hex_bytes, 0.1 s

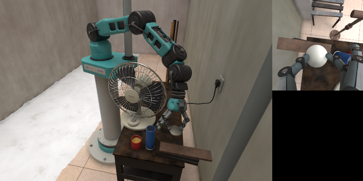R 162 462 479, -6 90 -42, -100 -5 3, 34, tips 0 -25 122, 19 72 119, 0 23 123, -19 72 119. Camera 618, 0 51 86, 100 1 0

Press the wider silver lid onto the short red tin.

8378917EB8857CA755D1E8008008008007ED80C8008008008007ED80B
